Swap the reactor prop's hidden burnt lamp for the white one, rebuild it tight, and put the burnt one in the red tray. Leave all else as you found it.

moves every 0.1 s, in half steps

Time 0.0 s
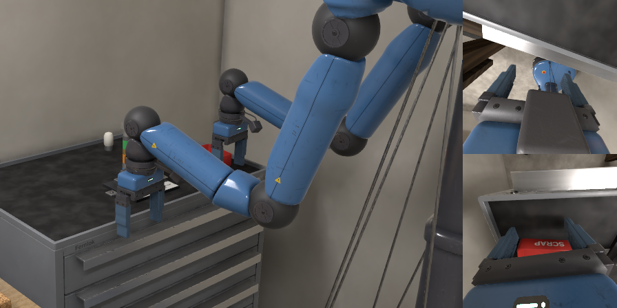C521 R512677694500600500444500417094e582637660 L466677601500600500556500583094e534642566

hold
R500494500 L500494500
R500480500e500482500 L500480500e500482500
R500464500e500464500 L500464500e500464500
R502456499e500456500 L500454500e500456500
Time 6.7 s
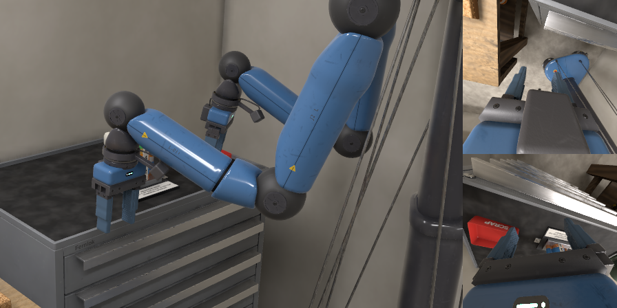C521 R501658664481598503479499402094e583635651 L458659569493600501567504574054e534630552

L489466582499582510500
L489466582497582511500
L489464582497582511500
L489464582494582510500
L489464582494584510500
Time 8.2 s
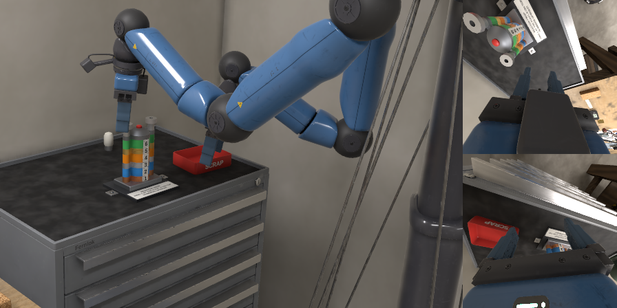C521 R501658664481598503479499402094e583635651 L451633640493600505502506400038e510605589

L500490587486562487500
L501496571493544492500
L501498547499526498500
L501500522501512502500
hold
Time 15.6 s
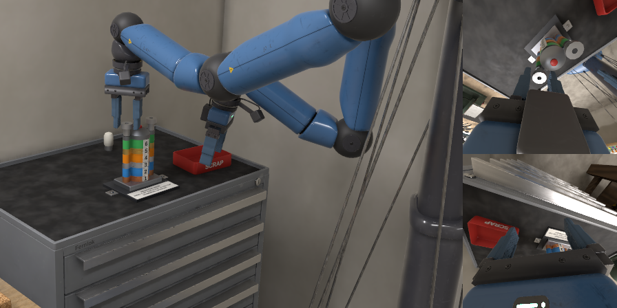C521 R501658664481598503479499402094e583635651 L451639656501600500598499478037e506591600

L500500500500620500500
L500500500501618502500
L500498500501618502500
L502500499500620500500
L502500499500618500500
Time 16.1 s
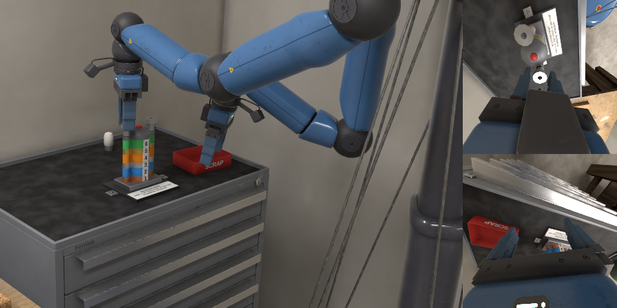C521 R501658664481598503479499402094e583635651 L451639656500600500522500402037e506591600

L500500500500610500479
L500500500500572500500
L500500500500532500500
hold
hold
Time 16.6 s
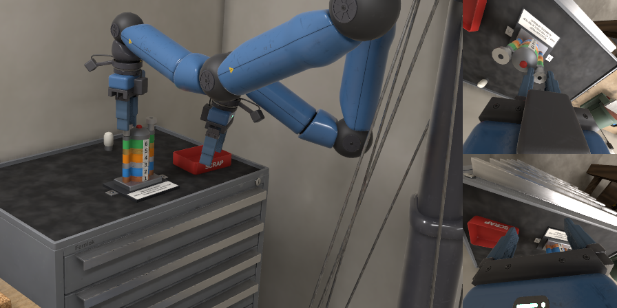C521 R501658664481598503479499402094e583635651 L450639656500600500466500406026e506591600

hold
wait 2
L501498502500450500500
L501498502500400500500
L501498502500384500500
L501498502500382500500
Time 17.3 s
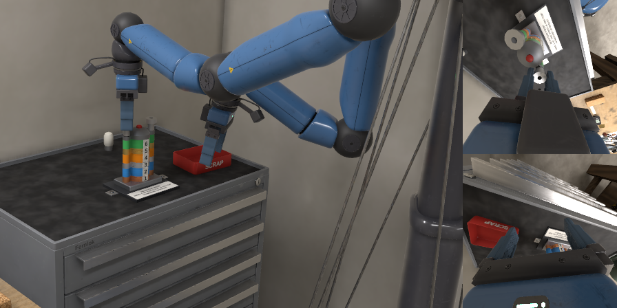C521 R501658664481598503479499402094e583635651 L450639656500600500524500403026e506591600

L501498502500382500500
L501498502500382500500
L501498502500382500500
L501498502500382500500
L501498502500380500500
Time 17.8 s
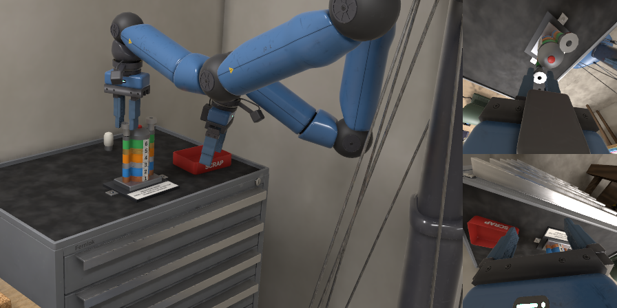C521 R501658664481598503479499402094e583635651 L450639656500600500598500480026e506591600

L501498502500382500500
L501498502500382500500
L501498502500382500500
L501498502500380500500
L501498502500382500500
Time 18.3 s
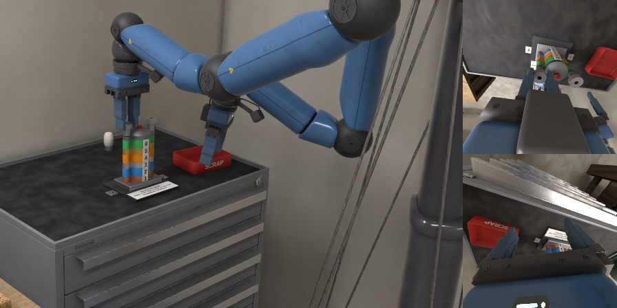C521 R501658664481598503479499402094e583635651 L451639656500600500560500580026e506591600

L501498502500382500500
L501498502500382500500
L501498502500380500500
L501498502500382500500
L501498502500382500500
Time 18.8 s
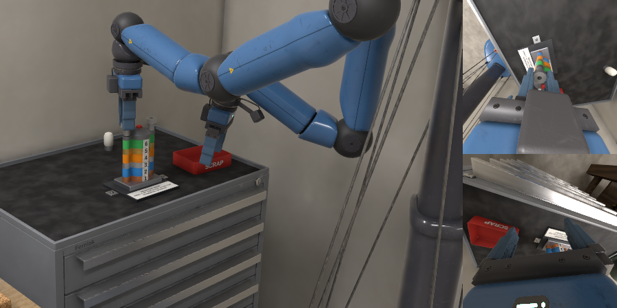C521 R501658664481598503479499402094e583635651 L450639656500600500454500589026e506591600

L501498502500382500500
L501498502499382498500
L501498502499382498500
L501498502500380500500
L501498502500388500511
